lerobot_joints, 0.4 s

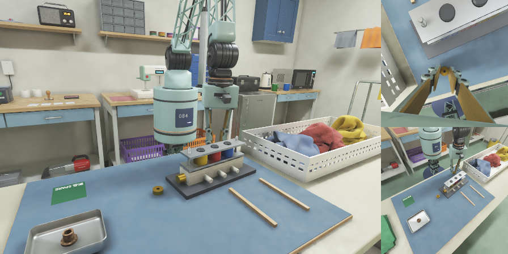R joints 12 43 125 0 13 -166, 637 -128 50, 0 0 -100, -44 -90 0, 27. Torso joints 161. Base. Camera 1240 -587 354, -83 47 -29, 49 87 3
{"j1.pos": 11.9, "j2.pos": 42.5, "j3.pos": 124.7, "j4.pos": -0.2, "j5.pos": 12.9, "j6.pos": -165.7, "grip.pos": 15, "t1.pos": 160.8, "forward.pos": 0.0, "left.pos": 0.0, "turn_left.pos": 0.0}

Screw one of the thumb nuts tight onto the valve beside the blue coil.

{"j1.pos": 11.9, "j2.pos": 35.7, "j3.pos": 123.9, "j4.pos": -0.1, "j5.pos": 20.5, "j6.pos": -165.8, "grip.pos": 14, "t1.pos": 161.0, "forward.pos": 0.0, "left.pos": 0.1, "turn_left.pos": 0.0}
